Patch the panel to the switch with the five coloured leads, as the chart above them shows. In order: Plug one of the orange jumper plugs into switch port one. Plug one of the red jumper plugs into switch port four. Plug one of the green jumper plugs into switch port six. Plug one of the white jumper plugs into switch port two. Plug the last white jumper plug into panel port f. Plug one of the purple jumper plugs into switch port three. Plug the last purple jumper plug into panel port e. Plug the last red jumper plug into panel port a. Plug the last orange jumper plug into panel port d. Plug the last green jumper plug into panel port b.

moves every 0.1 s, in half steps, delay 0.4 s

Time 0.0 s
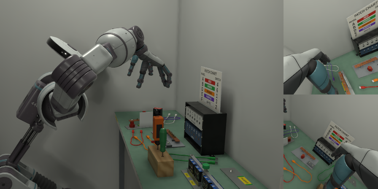C511 R514557613500600500592500538119t521486652i530630654m506630655e446534500 L498556718501600500407501462119t521514652i530370654m506370654e425549801

hold
B500498501
B501495502
B502489505
B502483507
B503477510
B504472512
B505468514
B505466515
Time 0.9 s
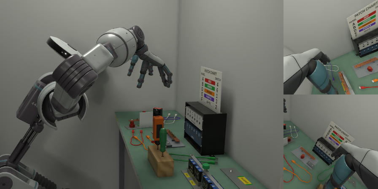C511 R515557613500600500592500539119t521486652i530630654m506630655e448534499 L498556717501600500408501462119t521514652i530370654m506370654e425549800

B505464516
B505462516
B505461517
B506462517
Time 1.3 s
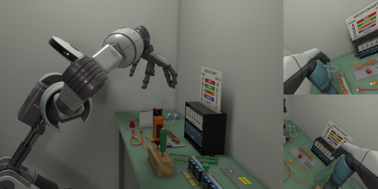C511 R521557608500600500591500542119t521486652i530630654m506630655e458534492 L501556712501600500409501459119t521514652i530370654m506370654e425549792

B506463516
B505465515
B504468514
B504472512
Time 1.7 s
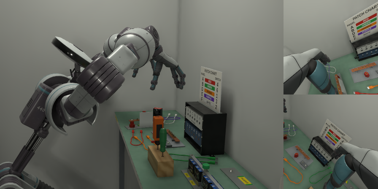C511 R531557602500600500589500546119t521486652i530630654m506630655e472533483 L506556705501600500411501454119t521514652i530370654m506370654e426549781

B503477510
B503482508
B502488506
B501494503
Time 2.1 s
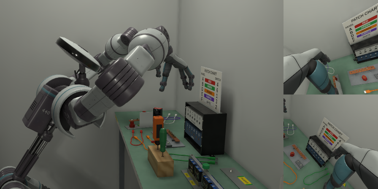C511 R540557596500600500587500550119t521486652i530630654m506630655e487534476 L511556698501600500413501451119t521514652i530370654m506370654e427549771

hold
hold
hold
hold
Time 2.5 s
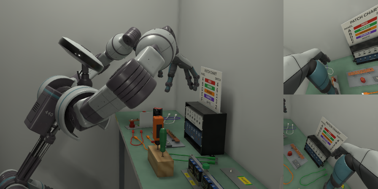C511 R545557593500600500586500552119t521486652i530630654m506630655e495534472 L514556694501600500414501449119t521514652i530370654m506370654e428549766

hold
hold
R500492500e497492499 L500492500e508504499
R498482501e493480499 L498482501e516504498
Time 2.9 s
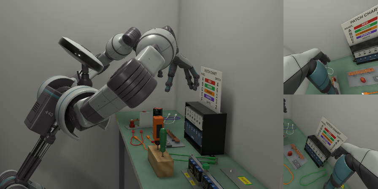C511 R545557594500600500585500552119t521486652i530630654m506630655e495534472 L513556695501600500414501448119t521514652i530370654m506370654e428549766

R497470499e488464498 L497470499e518498497
R497462499e488454498 L497462499e517488495
R497452499e487446499 L499450498e517478493
R498444501e486442502 L499444498502500499500e518472491
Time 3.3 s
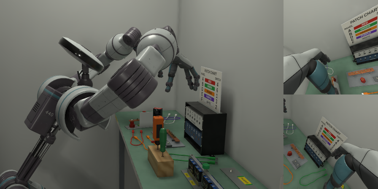C511 R545557593500600500585500552119t521486652i530630654m506630655e495533472 L513556695501600500414501448119t521514652i530370654m506370654e428549766

R500448500e487446501 L500448500e514472492
R500452500501500497500e489450500 L500454500e509472494
R500456500e490452497 L500456500e504468494
R499454498e489448500 L499456498e504464494
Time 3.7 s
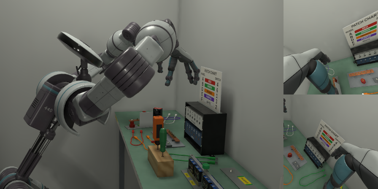C511 R545549593500600500585500552119t521486652i530630654m506630655e493524472 L513548694501600500414501448119t521514652i530370654m506370654e432547765

R499454498e489446500 L499452498e502464495
R499456498e491448499 L500454500e500464496
R500454500e491446499 L498454501e500462494
R500452500e489444500 L498454501e498462494
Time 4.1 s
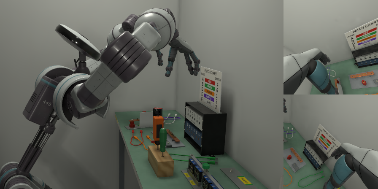C511 R545539593501600500585499552119t521486652i530630654m506630655e490513472 L513537694502600500414502448119t521514652i530370654m506370654e434541763

R498454501e489444500 L499454498e498462494
R497454499e488444498 L499454498e497462493
R497452499e487442499 L499452498501500497500e495460493
R499454498e487442499 L499454498e493460494
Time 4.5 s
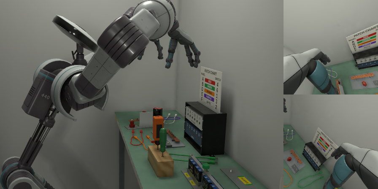C511 R545529593501600500585499552119t521486652i530630654m506630655e488503472 L513528694501600500414501448119t521514652i530370654m506370654e434533762

R500458500e488444498 L497458499e493462492
R500456500e487442499 L498456501e494462491
R500458500e487442499 L500456500e492462490
R500460500e484440498 L500458500e491462489
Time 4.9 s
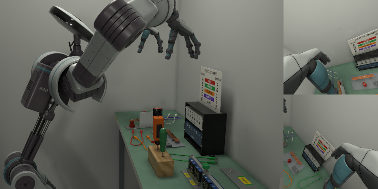C511 R544519593501600500585499552119t521486652i530630654m506630655e486491472 L513518694502600501414502448119t521514652i530370654m506370654e434525760

R500460500e485438500 L500462500e489464489
R500462500e483438500 L500464500e488468487
R501468502e486440502 L503470501e488474486
R503478503e488440503 L505478502499500503500e484478487
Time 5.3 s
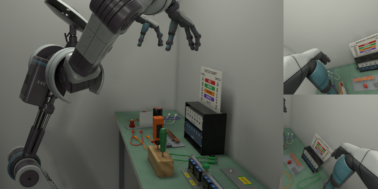C511 R544511593501600500586499552119t521486652i530630654m506630655e483479472 L512509694502600501414503448119t521514652i530370654m506370654e433517759

R506488504500500500500e493452505 L506492504e490492487
R508502503499500503500 L506506504499500503500e500510494
L506512504e508518499
hold
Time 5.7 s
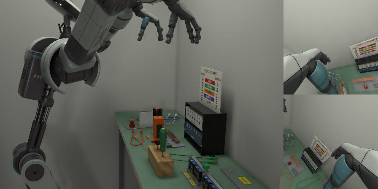C511 R544503593501600500585499552119t521486652i530630654m506630655e480466472 L512501694502600501414503448119t521514652i530370654m506370654e430511756

hold
hold
L494496496
Lm500501500
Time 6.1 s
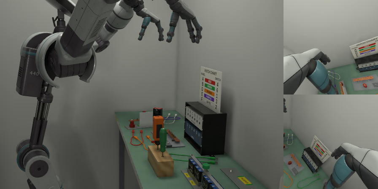C511 R545503593499600499586501552119t521486652i530630654m506630655e480460474 L513502695500600500414500448119t521514652i530370654m506370654e430512755

Li498500500m500518500
R503500501 Li495500500m500550485
Li493500499m502567457
Li494500499m503554442
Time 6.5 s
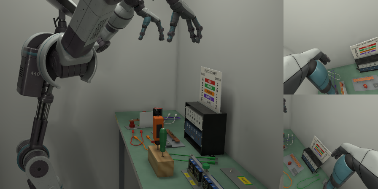C511 R545502593500600500586501552119t521486652i530630654m506630655e480460473 L513501694501600500414501448119t521514652i530370654m506370654e430511755

Lm503526455
hold
Lm500501494
Lm500500498
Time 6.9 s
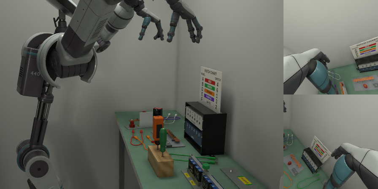C511 R545503594500600500586501552119t521486652i530630654m506630655e480460473 L514502695501600500414500448098t521514652i525371653m506420639e430511755

hold
hold
hold
hold
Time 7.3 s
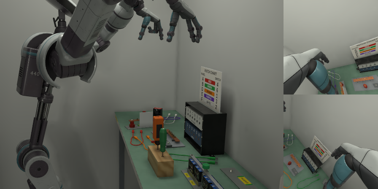C511 R545502593500600500586500552119t521486652i530630654m506630655e480460473 L513501694501600500414501448085t522514652i522371653m509446594e430511754

hold
hold
hold
hold
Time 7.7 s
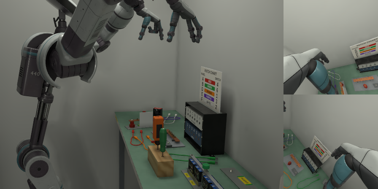C511 R545502593500600500586501552119t521486652i530630654m506630655e480460473 L513501695501600500414501448085t522514652i522371653m509445593e430511755

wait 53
L500496500t500498501i500510502e494488500
L501496497503500501500t500494501i500513502e490478502
L499508492505502502500t500491501i500514501e484470502
L499534487510504504500t500489501i500512500e481470506
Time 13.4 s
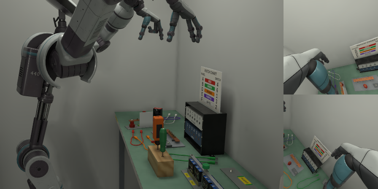C511 R545502593500600500586500552119t521486652i530630654m506630655e480460473 L513501695501600500414501448085t522514652i522371653m509445593e430511754

L500564483513504506500t500489501i500511500e471462507
L500592478516506507500i500511500e466456507
L499604477517506506500t499496498i499511500e468448502
L498612475518506508500t499494499i499511500e478442494
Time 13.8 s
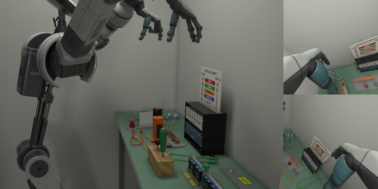C511 R545502593500600500586500552119t521486652i530630654m506630655e480460473 L513502694499600503414501449072t522508653i522385654m509445593e428507755

L498614475518506508500t500491499i500511500e498462490
L498612475518506508500t500490500i501511500e522496489
L499618477516506509500t500489500i501511500e539524489
L501616476518508508500t500489500i501511500e548532485
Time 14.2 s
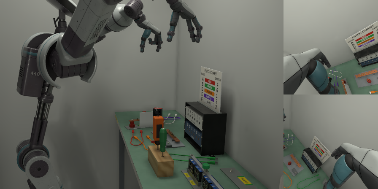C511 R545502593500600500586500552119t521486652i530630654m506630655e480460473 L513521690495599515412502452054t521497653i521399654m509445593e423498755

L501612476518508508500t500488500i501509500e551532482
L498614475518506508500t500489500i500504500e555530476
L498614473518506508500t500490500i500503500e556504467
L498614473518506508500t500490500e560502461
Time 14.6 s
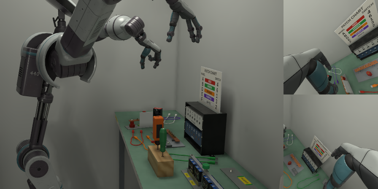C511 R545502593500600500586500552119t521486652i530630654m506630655e480460473 L513544685490596527410503456036t521485653i522413654m509446593e426496753

L498612475518506508500t500501500i500501500e564520461
L498616475518506508500t501492498i502511497m500500498e568538460
L501616476518508508500t500499500i500500501m499500500e573516445
L501614476517508506500t500496501i499498501m500500501e572514439
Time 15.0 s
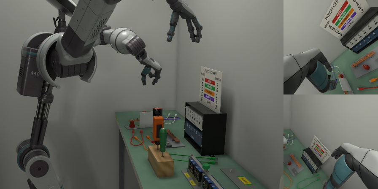C511 R545502594500600499586500552119t521486652i530630654m506630655e480460473 L513567681486590540408503461019t521472653i523419655m509446593e437500748

L498612475517506506500t500498501i499494501m500500501e570536439
L496614474518506508500t500498500i500501499e567562443
L499612477518506508500t500497500i500499500e563566442
L500610478516506507500e552584451
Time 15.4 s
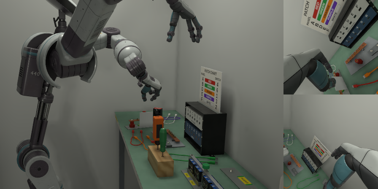C511 R545502594500600499586500552119t521486652i530630654m506630655e480460473 L513590677483583553406502466012t522467652i524424654m508446592e451504739

L500600483513506506500e538586461
L499590487510506504500e528572467
L499574492507504501500e519552473
L499558496e511540480
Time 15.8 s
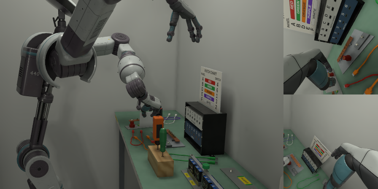C511 R545502593500600500586500552119t521486652i530630654m506630655e479460473 L512613672481575564405501470011t522465653i523421655m509445593e465514726

L497542499e506528489
L498530501500500500500
L500514500
hold
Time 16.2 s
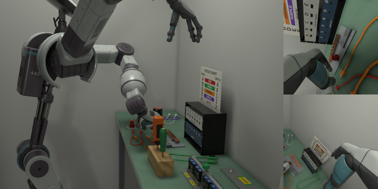C511 R545502593500600500586500552119t521486652i530630654m506630655e480460473 L513630670480570569404500472011t522464653i523420655m509445593e472529719

hold
hold
L502502499500498500500
L505506502501494497500
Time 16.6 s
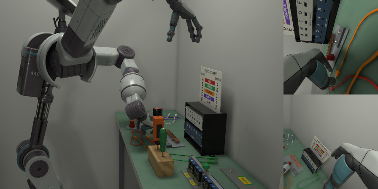C511 R545502593500600500586500552119t521486652i530630654m506630655e480460473 L512635670480569569404501472011t522464653i523420655m509445593e473533717

L506510504500492496500
L507510506500492496500
L506510504500492496500
L505510502501494497500
L503510501
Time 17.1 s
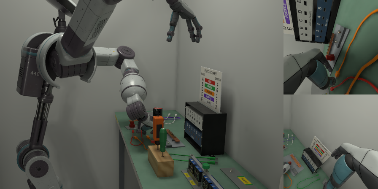C511 R545502593500600500586500552119t521486652i530630654m506630655e480460473 L513636670479569569405502470011t522464653i523420655m509445593e473534717

L500510500
L500512500
L500514500
L500514500
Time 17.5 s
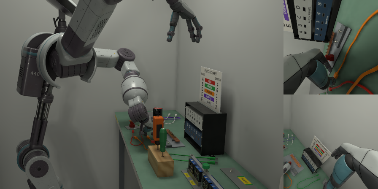C511 R545502593500600500586500552119t521486652i530630654m506630655e480460473 L514638671478570568406504465011t522464653i523420655m509445593e473537717

L500512500
L500510500
L500500500
hold
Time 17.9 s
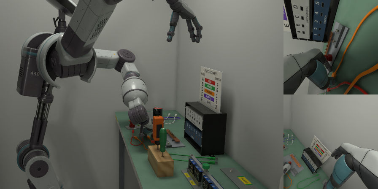C511 R545502593500600500586500552119t521486652i530630654m506630655e480460473 L514640671478570568406504465011t521464653i523420655m509445593e473539716

L501500502t502501500
hold
L499500503
hold
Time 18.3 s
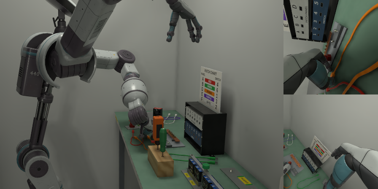C511 R545502593500600500586500552119t521486652i530630654m506630655e480460473 L514641671478570568406504465011t520464653i523420655m509445593e473540716

Lt501497500i500502500
L499502503501500497500t500495500i500505500
L498504501
Lt501495500i501505500
